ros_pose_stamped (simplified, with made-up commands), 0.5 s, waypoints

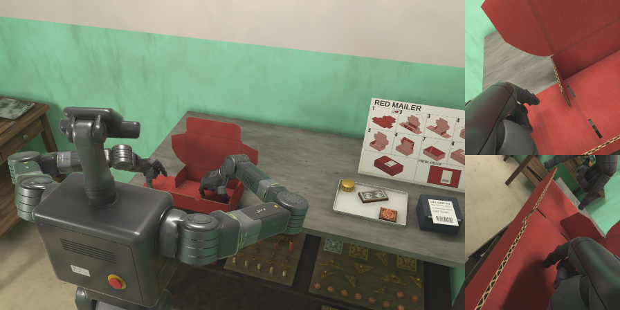R 507 -53 857, 18 0 -98, 4 100 1, 52, tips 14 0 125, 14 92 126, 6 43 72, -10 40 63, -21 39 57. L 471 155 896, 0 -21 -98, -100 1 0, 72, tips 15 12 123, 15 -106 124, 6 -43 74, -10 -40 66, -21 -39 60. Base. Camera -594 -537 1944, 75 28 -60, 33 -95 -3
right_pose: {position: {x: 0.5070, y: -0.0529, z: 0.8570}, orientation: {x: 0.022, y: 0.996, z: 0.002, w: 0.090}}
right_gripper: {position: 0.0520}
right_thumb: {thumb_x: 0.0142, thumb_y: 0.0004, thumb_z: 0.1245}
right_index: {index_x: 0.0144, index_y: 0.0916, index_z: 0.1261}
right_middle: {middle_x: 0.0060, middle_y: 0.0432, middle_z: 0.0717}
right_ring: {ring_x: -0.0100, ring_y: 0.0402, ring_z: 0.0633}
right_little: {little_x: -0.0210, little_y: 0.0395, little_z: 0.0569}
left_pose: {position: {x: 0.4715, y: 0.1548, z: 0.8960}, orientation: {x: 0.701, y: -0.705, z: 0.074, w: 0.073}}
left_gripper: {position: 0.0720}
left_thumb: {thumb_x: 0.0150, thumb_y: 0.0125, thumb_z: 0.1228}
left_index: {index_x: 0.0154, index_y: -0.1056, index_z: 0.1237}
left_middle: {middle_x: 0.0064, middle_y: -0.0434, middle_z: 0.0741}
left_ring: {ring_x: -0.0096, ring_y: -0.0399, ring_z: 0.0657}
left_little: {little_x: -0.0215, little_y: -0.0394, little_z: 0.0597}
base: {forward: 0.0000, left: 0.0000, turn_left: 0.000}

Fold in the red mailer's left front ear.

right_pose: {position: {x: 0.5066, y: -0.0546, z: 0.8483}, orientation: {x: 0.021, y: 0.996, z: 0.001, w: 0.086}}
right_gripper: {position: 0.0333}
right_thumb: {thumb_x: 0.0150, thumb_y: 0.0056, thumb_z: 0.1245}
right_index: {index_x: 0.0155, index_y: 0.0881, index_z: 0.1261}
right_middle: {middle_x: 0.0060, middle_y: 0.0432, middle_z: 0.0668}
right_ring: {ring_x: -0.0099, ring_y: 0.0401, ring_z: 0.0587}
right_little: {little_x: -0.0206, little_y: 0.0405, little_z: 0.0538}
left_pose: {position: {x: 0.5106, y: 0.1180, z: 0.8928}, orientation: {x: 0.701, y: -0.706, z: 0.073, w: 0.074}}
left_gripper: {position: 0.0712}
left_thumb: {thumb_x: 0.0151, thumb_y: 0.0126, thumb_z: 0.1228}
left_index: {index_x: 0.0154, index_y: -0.1061, index_z: 0.1235}
left_middle: {middle_x: 0.0063, middle_y: -0.0435, middle_z: 0.0741}
left_ring: {ring_x: -0.0097, ring_y: -0.0398, ring_z: 0.0656}
left_little: {little_x: -0.0213, little_y: -0.0395, little_z: 0.0597}
